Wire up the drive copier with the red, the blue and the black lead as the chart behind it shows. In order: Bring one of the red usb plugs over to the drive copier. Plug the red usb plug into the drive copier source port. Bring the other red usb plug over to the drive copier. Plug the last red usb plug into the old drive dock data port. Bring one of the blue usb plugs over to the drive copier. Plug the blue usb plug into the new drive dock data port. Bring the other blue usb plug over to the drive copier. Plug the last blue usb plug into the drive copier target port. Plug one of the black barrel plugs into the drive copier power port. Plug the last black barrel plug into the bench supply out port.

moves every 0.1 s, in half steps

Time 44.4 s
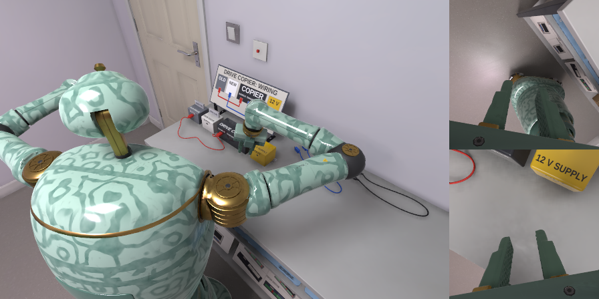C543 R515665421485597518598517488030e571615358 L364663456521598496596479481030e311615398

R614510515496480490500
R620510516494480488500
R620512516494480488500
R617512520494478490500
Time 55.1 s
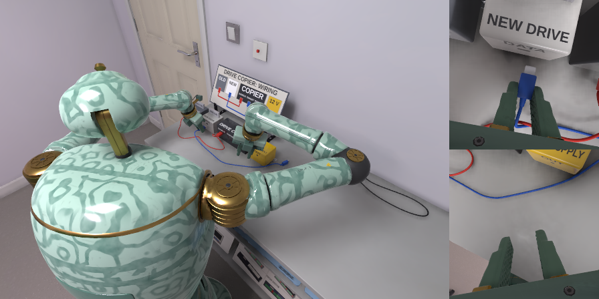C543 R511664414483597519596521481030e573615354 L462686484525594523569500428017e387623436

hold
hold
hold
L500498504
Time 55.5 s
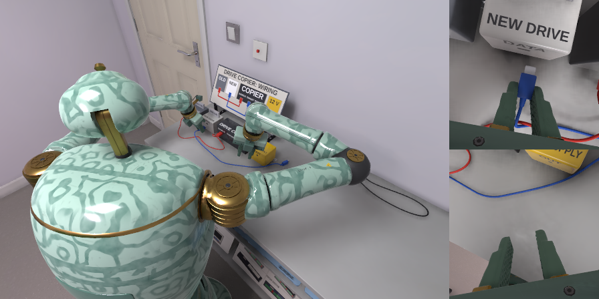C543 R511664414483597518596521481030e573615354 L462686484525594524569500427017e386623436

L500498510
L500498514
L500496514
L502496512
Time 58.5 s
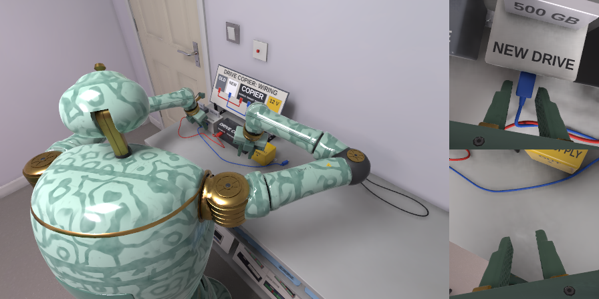C543 R512664414483597518596521480030e573615354 L465686490525594523569500428030e394624434

R540506513494518500500 L484454484500498500500
R565512522488528500500 L471438463494488498500
R587518531484538498500 L456434441488476496500e424444508
R597520535484544496500 L442444420486470494500e406442501
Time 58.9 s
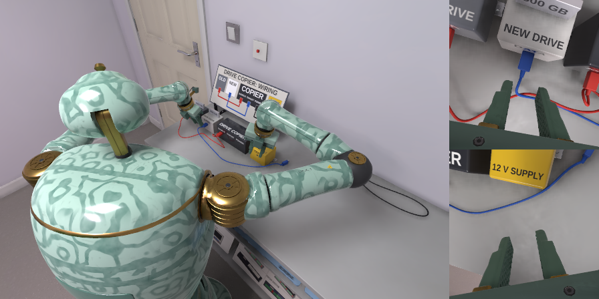C543 R525667419487598513590518460030e573616352 L459674483524594522576496435030e382616436

R599520535486546494500 L435464408486468494500e408452495
R599526535486548494500 L433476404484470494500
R597536533486550492500 L433482402484470496500
R581550529486548492500 L431484400484470496500
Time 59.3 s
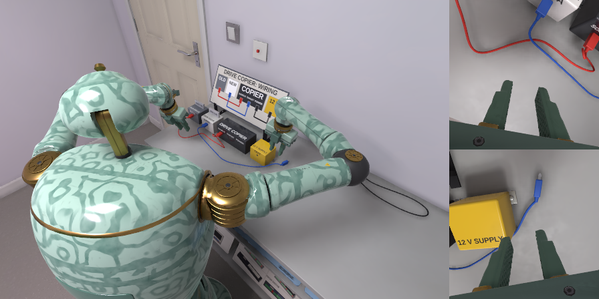C543 R546673426494600505571508430030e572617355 L445668463524595519588487454030e362607434

R561558522488544492500 L431484400484472496500
R544550515492536492500 L435484406486474498500
R528536511496526492500 L441486416486476498500
R514520506 L454490433488480498500
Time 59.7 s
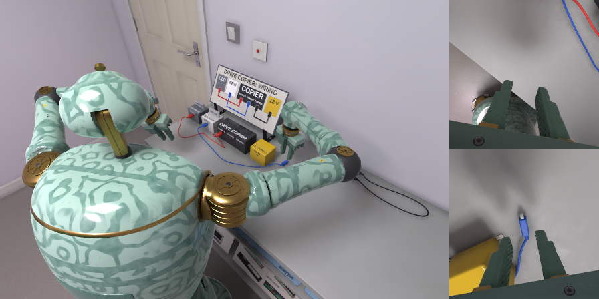C543 R556683430500600499550499413030e571619360 L431665443524596515595480474030e346602428

R504506502500504498500 L467492453492486500500
L483496475
hold
hold
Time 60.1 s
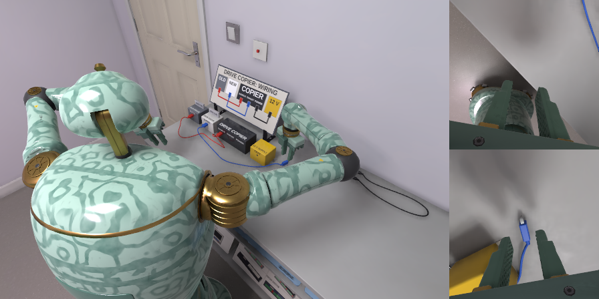C543 R557684430501600499548498412030e570620361 L427664437523596514596479481030e342600425

hold
R506512502
R512526504502502500500
R512536504502502502500
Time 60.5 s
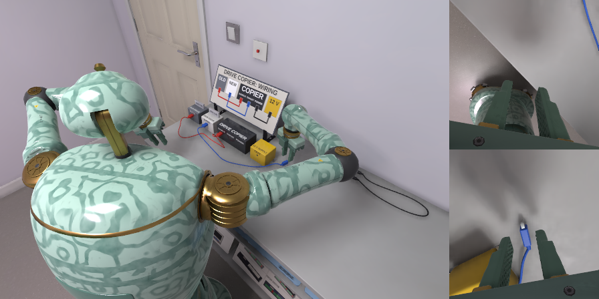C543 R558687431501600499547499412030e570621361 L427664437523596513596479481030e342600425

R510538502
R504534500502500500500
R500524500e500502500
hold
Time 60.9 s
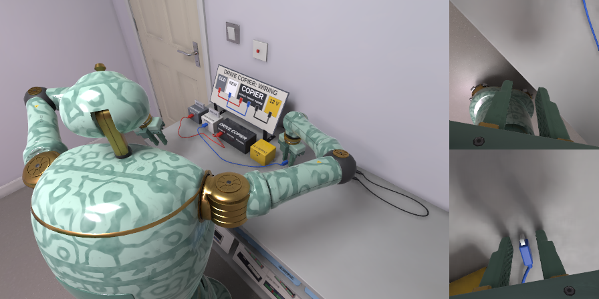C543 R560695431500600500547500412030e570623361 L427664437523596513596479481030e342600425

R500500500
hold
hold
R500500500500500500470
hold
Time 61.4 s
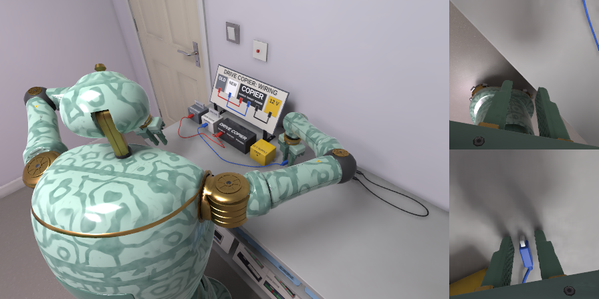C543 R560695431500600500547500412012e570623362 L427664437523596513596479481030e342600425

hold
hold
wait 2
R498472496 L500498498500500500506
R492444488
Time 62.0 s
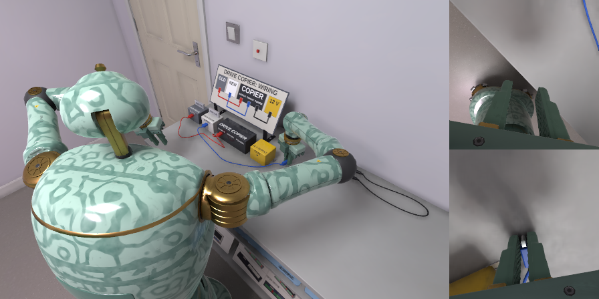C543 R560693431500600500547500412010e570622361 L427664437523596513596479481032e342600425

R477422467
R460412447500500502500
R436422440504498506500
R412442447510494512500
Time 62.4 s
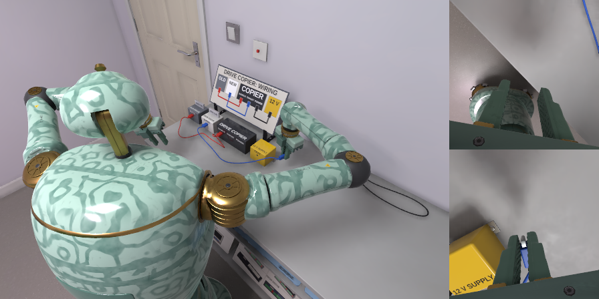C543 R551676422499600503548503412010e573616352 L427664437523596513596479481036e342600425

R391468465517490519500
R376490484523486523500 L502500500500500498500
R374500506525486525500 L520502503496508492500
R373500524527486525500 L542504505492520486500
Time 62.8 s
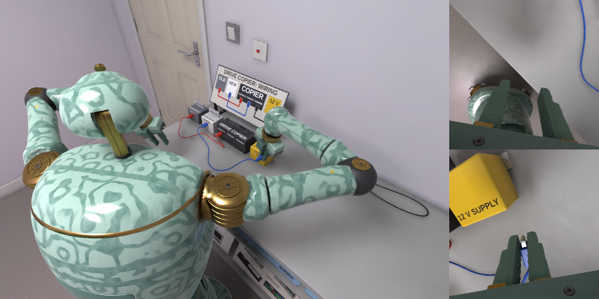C543 R526672419484597518553524419010e574617348 L428664437526596512595477479036e343601426

R375500536529486523500e491510540 L570506508487532476500
R377502544531486523500e486516550 L590508509485538466500
R382504556531488523500e480524561 L598508509487540460500
R390506567531488521500e474532567 L600510509489538456500
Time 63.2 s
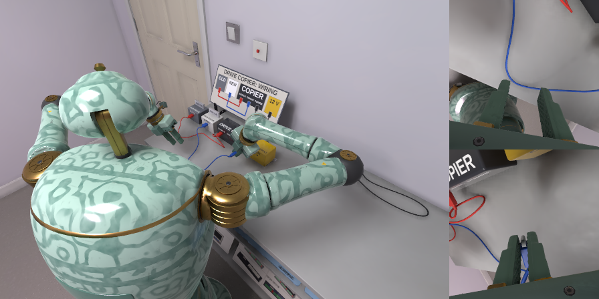C543 R500673429467587536554548432010e571621359 L446666439547588492579454459036e349613430

R398508569529490521500e470538565 L596508511491530456500
R406506563527492519500e466540561 L590506509493524458500
R427504548522494515500 L570506506495516468500
R449502534516498510500 L548504503499510476500
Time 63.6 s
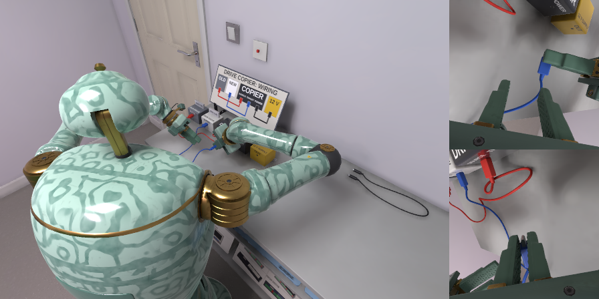C543 R481675442455575548551566445010e564628372 L465668441567571477554432450036e358628433

R473500517510500506500 L524500501500504486500
R490500506 L508500500
hold
hold
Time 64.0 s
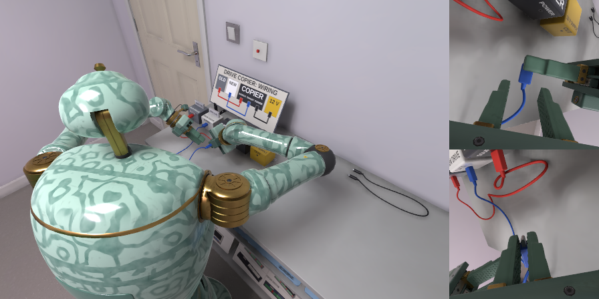C543 R478675445453572551549570448010e562630374 L468668441571566475549429449036e360631433

hold
L500498498
L506502496
L514510492498502502500
L522520491
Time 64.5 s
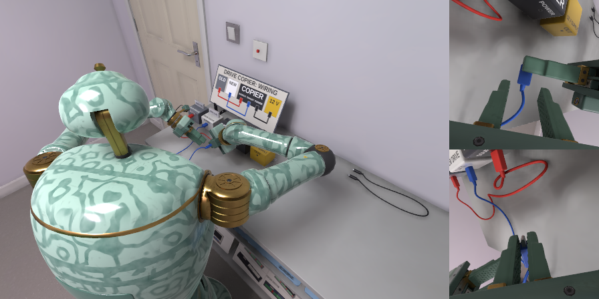C543 R478675445453572551549570448010e562630374 L469669441570567475549429449036e362632433

L526524491
L524522491500502500500
L518516493
L510510494
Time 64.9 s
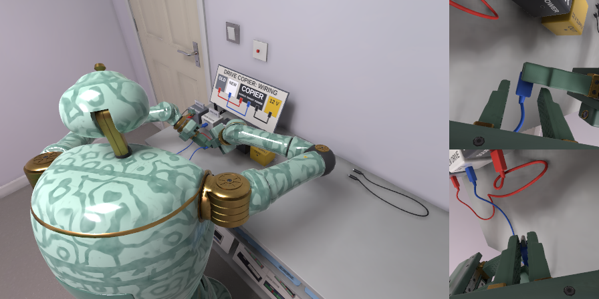C543 R478675445453572551549570448010e562630374 L474674439570567473549429449036e367634433

L504504496
hold
hold
L500498498500500500464
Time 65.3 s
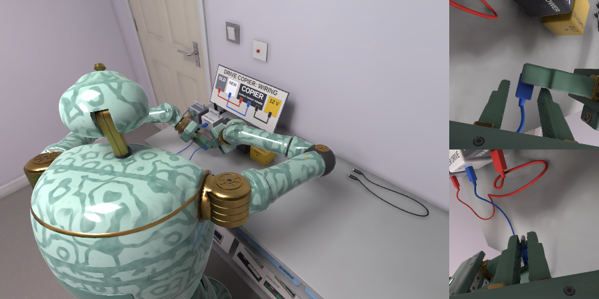C543 R478675445453572551549570448010e562630374 L475674439570567474549429449035e367635433

hold
hold
hold
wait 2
R498500500500500500520
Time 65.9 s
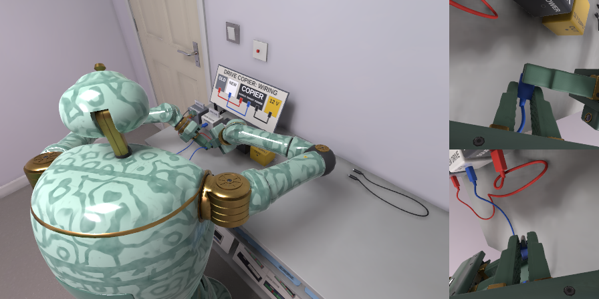C543 R478675445452572551549570448010e563630374 L475674439569567474549429449017e367635433

hold
hold
R500498498
R506488492
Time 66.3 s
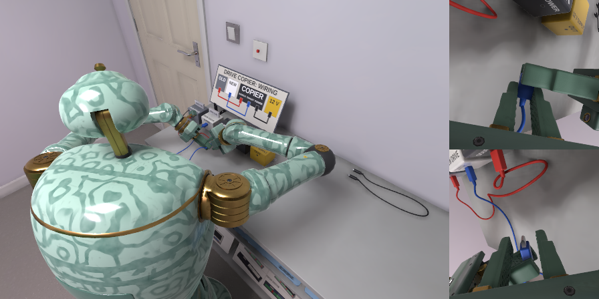C543 R478675444452572551549570448030e562630374 L475674438570567473549429449017e367635433

R517472481
R537464461498496494500
R560466440494488484500
R576474424489482476500 L506500504506498504500
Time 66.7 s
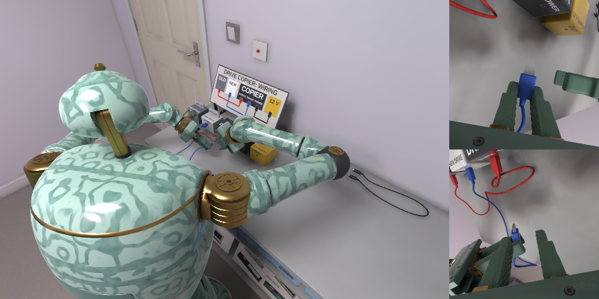C543 R488668435455576547557564449030e568625366 L475674439569567474549429449017e367635433

R585484419487476472500 L516502514514498512500
R587490417485470470500 L527504527523500523500
R589494417483466467500 L541506537535500533500
R589494417481466469500 L545514541543498539500
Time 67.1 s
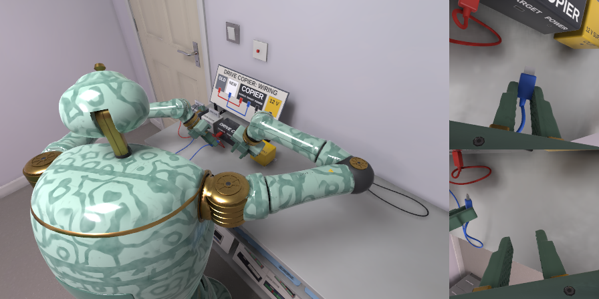C543 R507666417466589529580544459030e574618349 L482676445555583489560451437017e379627436

R589492415481464471500 L543526539545498541500
R582492420481464475500 L537532535543500537500
R570494432483468479500 L529534529539500533500
R556496448484476484500 L521530521531498525500
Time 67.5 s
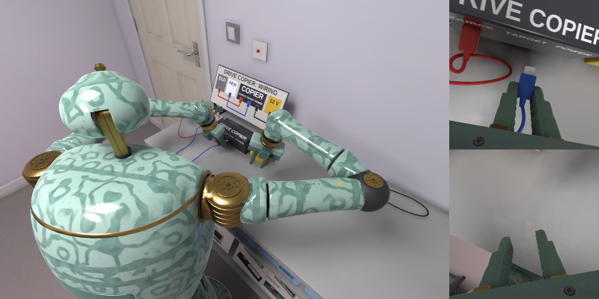C543 R523664401476596510593526476030e575616336 L490683452531594515568489428017e400618433

R541496461488482488500 L516522514521498519500
R525498477492488492500 L508514508514500512500
R510498488
hold
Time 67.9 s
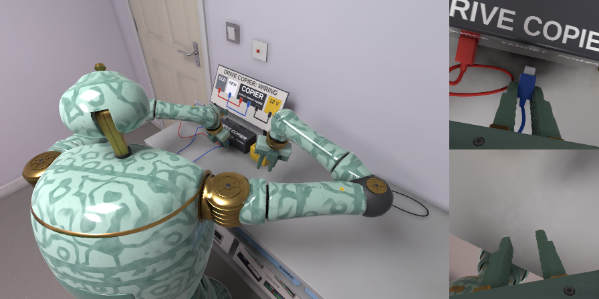C543 R528664397479598505596521481030e575616332 L491686454524594523569500428017e408618431

hold
R500500500
L500498502
L498498508
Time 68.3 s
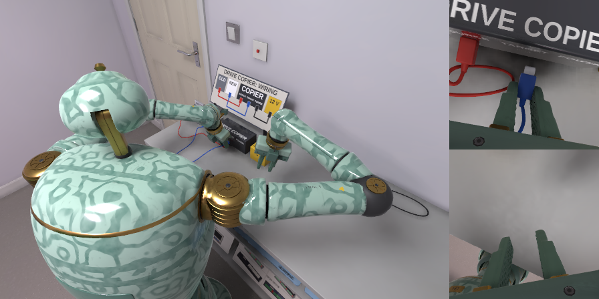C543 R528664397480598504596521481030e575616332 L491686454524594523569500428017e408618431

L498496510
L498496512
L500496512
L502496510
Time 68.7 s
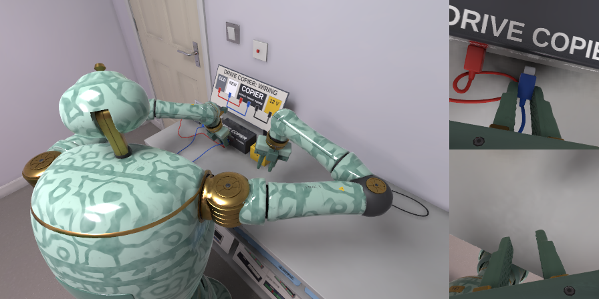C543 R528664397480598504596521481030e575616332 L491685457524594523569500428017e408618431

L504500506
L506504506
L508504508
L506504510
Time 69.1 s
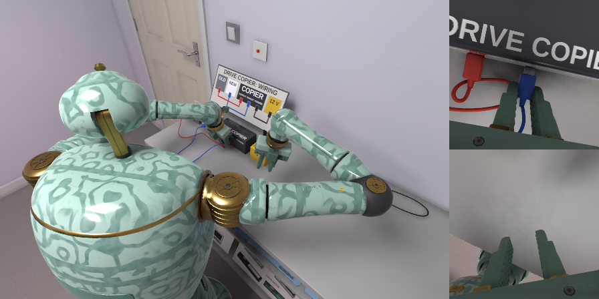C543 R528664397480598504596521481030e575616332 L492686459524594523569500427017e410619430

L506502508
L508502508
L510500508
L510500508
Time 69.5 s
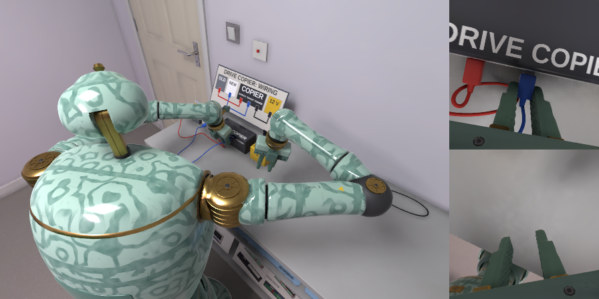C543 R527664397480598504596521481030e575616332 L493686460524594522569500428017e411620429

L512500510
L512500510
L508500506
hold
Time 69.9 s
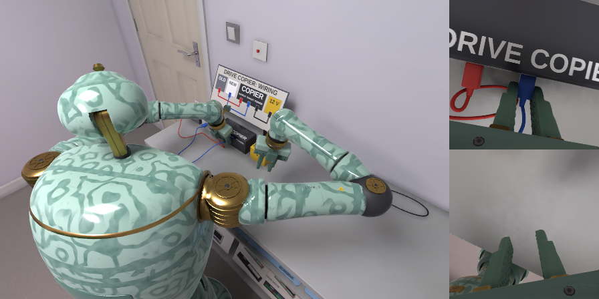C543 R527663397480598504596521481030e575616332 L494686461524595522569500428017e413621428

hold
L502500502e498492502
L498500496
L496500496
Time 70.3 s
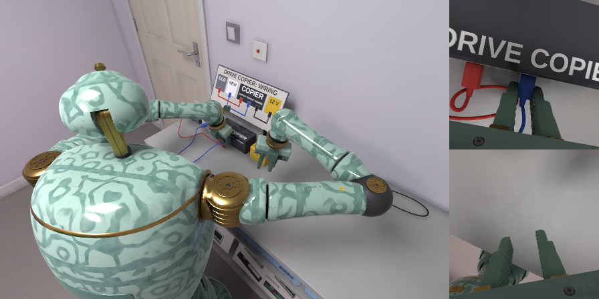C543 R528664397480598504596521481030e575616332 L494686461524594523569500428017e412619429

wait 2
L500498498500500500500
hold
L498498498
hold
L498498498500500500513
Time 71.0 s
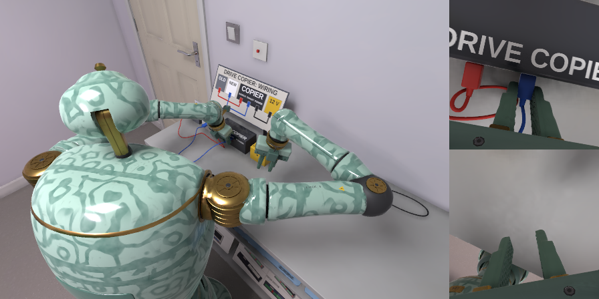C543 R528664397480598504596521481030e575616332 L494686461525594523569500428017e412619429

hold
hold
hold
L498498500
L492480494
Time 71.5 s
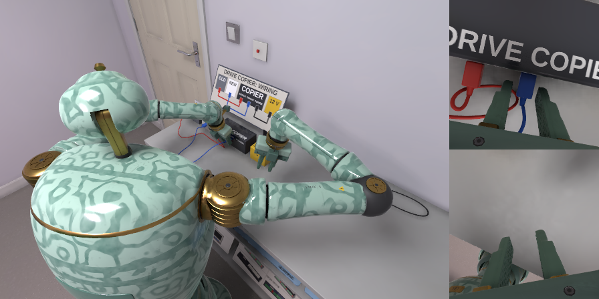C543 R528664397480598504596521481030e575616332 L494686460525594523569500428030e411619429

L484458488498498502500
L461442481496490500500
L433434476492482496500
L407444473488476494500
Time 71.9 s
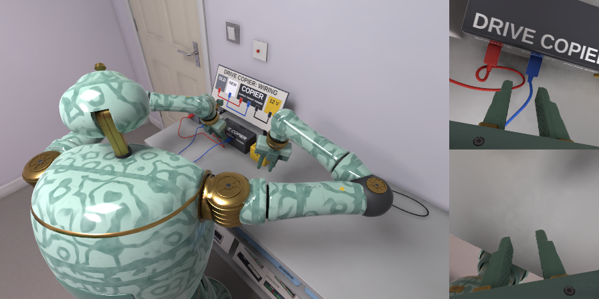C543 R528664397479598504596521481030e575616332 L485675457524594523574497433030e401610432

L391464471488474496500
L383480470488474498500e390460509
L381486470488476498500e388468501
L381488470488476496500e386472491
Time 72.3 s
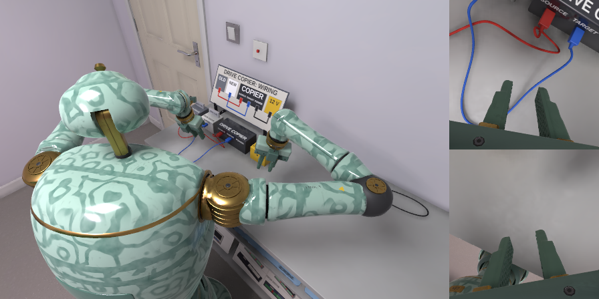C543 R528664397479598504596521481030e575616332 L461669451524595520585490448030e377601435

L381488468486476496500e386480483
L383486468486476498500
L381490470488476498500
L383488470490476498500
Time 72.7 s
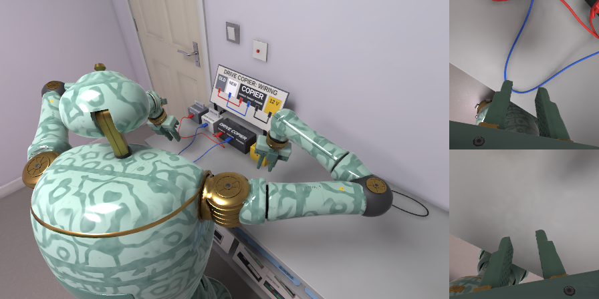C543 R528664397479598504596521481030e575616332 L436666445524596517592482466030e352598429

L387488471488478500500
L405492475490482500500
L431494482492486500500
L460496489
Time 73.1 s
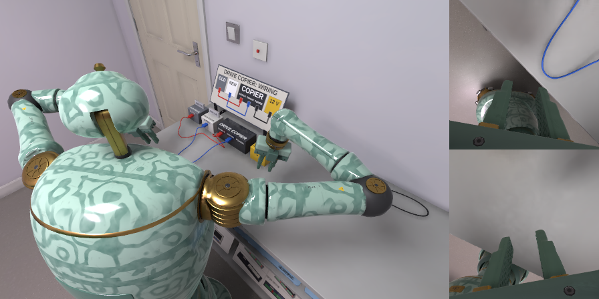C543 R528664397480598504596521481030e575616332 L416664439524596514596479480030e332599419

L484500496
hold
hold
hold
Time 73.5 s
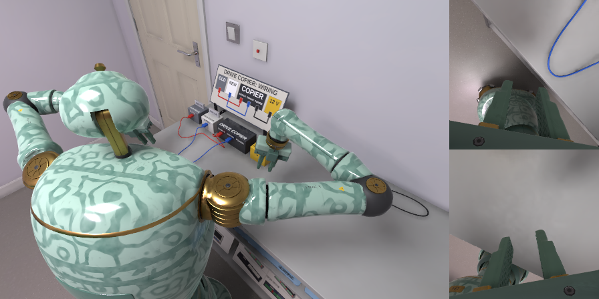C543 R528664397480598504596521481030e575616332 L414664439523596513596479481030e331599418

hold
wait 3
L500498500 B499498499
B495492499
L502498498500498500500 B489484500
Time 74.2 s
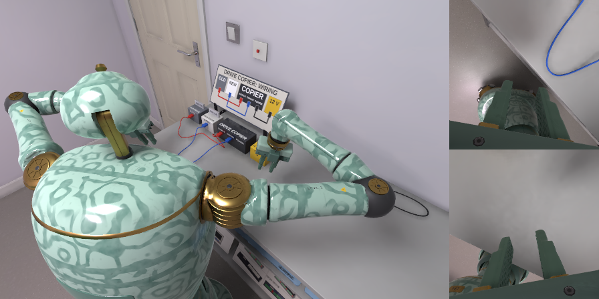C543 R530664395480598504596521481030e577616331 L416664438523596513596479481030e333599417

B484476500
B480469500
B477466500
B477466500
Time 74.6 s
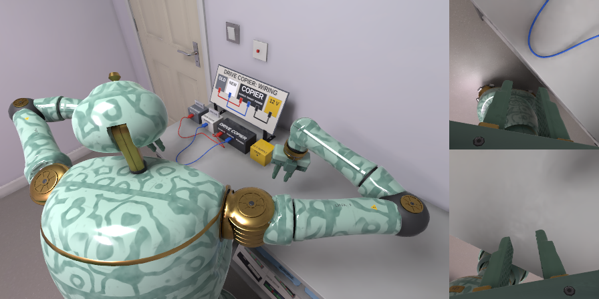C543 R541664383480598504596521481030e587616320 L428664426523596513596479481030e343599406

B479469500
B483475500
B488483500
hold
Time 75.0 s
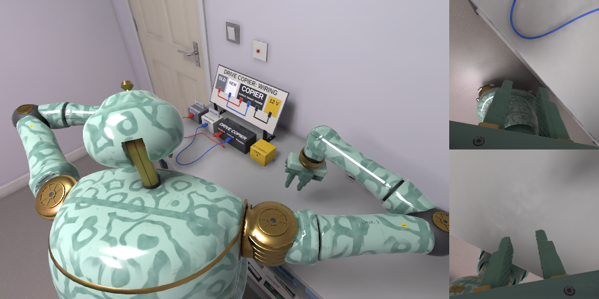C543 R549664375479598505596521481030e596616311 L436664417523596513596480481030e352599397

hold
hold
hold
hold
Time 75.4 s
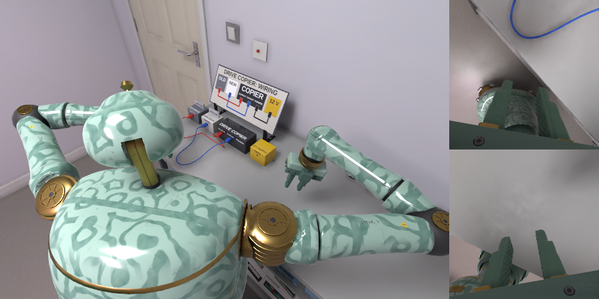C543 R549664375480598504596521481030e596616310 L435664417523596513596479481030e352599396

hold
hold
hold
hold
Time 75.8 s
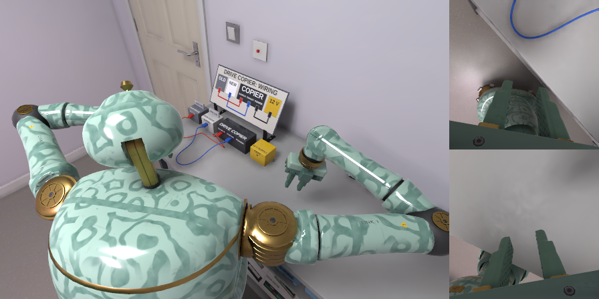C543 R549664375480598504596521481030e596616310 L435664417523596513596479481030e352599396

R522502509502492498500
R545504519504484498500
R573508530506476496500
R595510539510470494500
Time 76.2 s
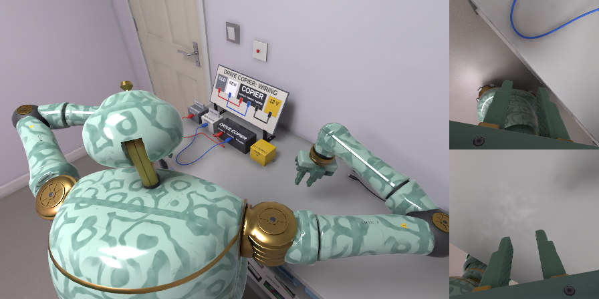C543 R561665380480598505598520495030e596616310 L435664417523596513596479481030e352599396

R605510543510466494500
R609510543510464492500
R611512545510462492500
R611512545510464492500
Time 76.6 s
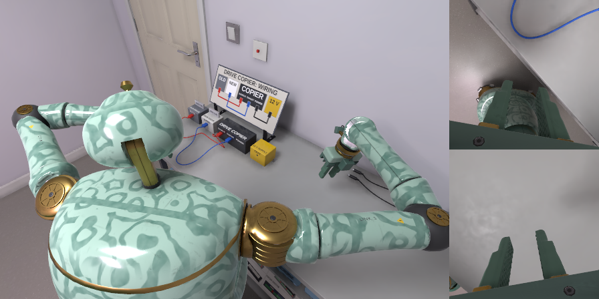C543 R584668390482598506596516523030e596617313 L435664417523596513596479481030e352599396

R611512545510464490500
R609512545510462490500
R607516545510460490500
R605526543510460490500e488506560
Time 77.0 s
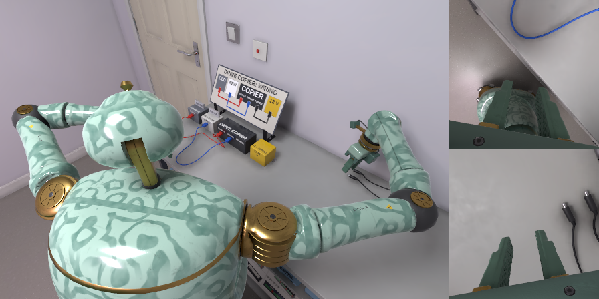C543 R607672399484598508585510551030e595619324 L435664417523596513596479481030e352599396

R589546537510462488500
R569560530510464488500
R547556521508470490500
R532542513506478492500
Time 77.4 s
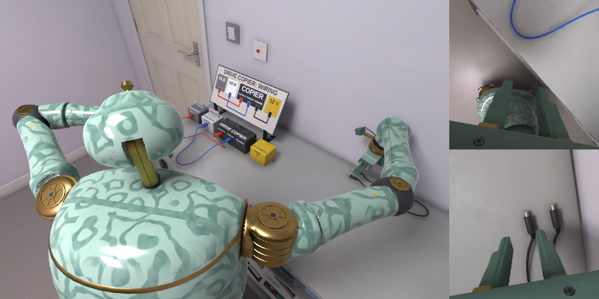C543 R621683405486599509570503571030e592623336 L435664418523596513596479481030e352599396

R518522507
hold
hold
hold
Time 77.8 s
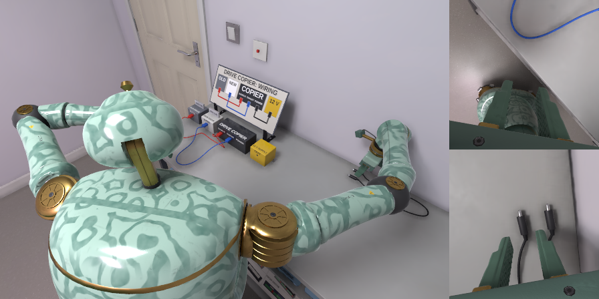C543 R622685405488599510568501573030e591624338 L435664417523596513596479481030e352599396

hold
hold
R500498498
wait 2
R500498500500498500500
hold
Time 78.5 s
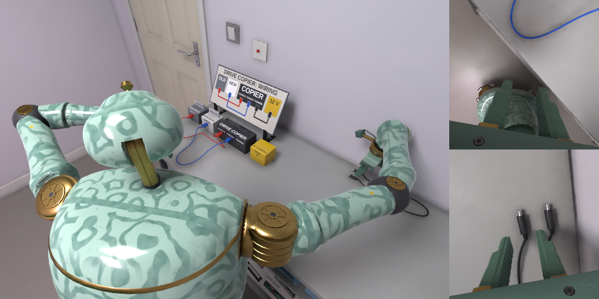C543 R622685405488599510568501573030e591624338 L435664417523596513596479481030e352599396

hold
R498512500502500500500
R496528500502502500500
R496538502502502500500
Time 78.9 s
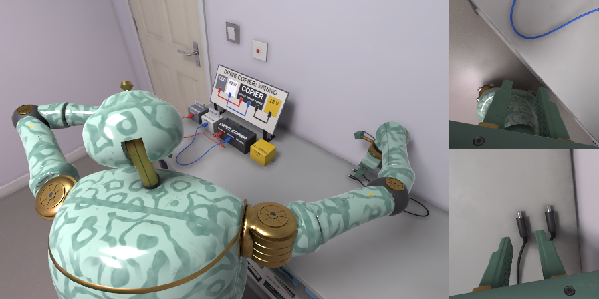C543 R622688405488599511568501573030e591625338 L435664417523596513596479481030e352599396

R494538504
R494532502502500500500
R496522502
hold
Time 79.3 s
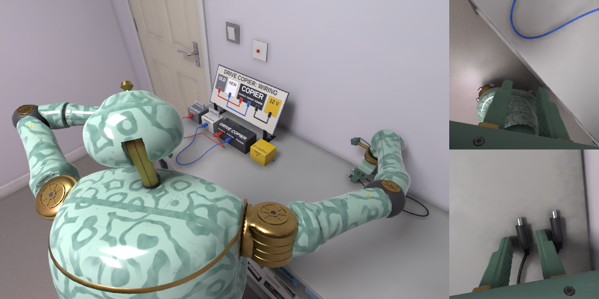C543 R621695406487599512568500573030e591628339 L435664417523596513596479481030e352599396

hold
R500500500
hold
R500500500500500500470
hold
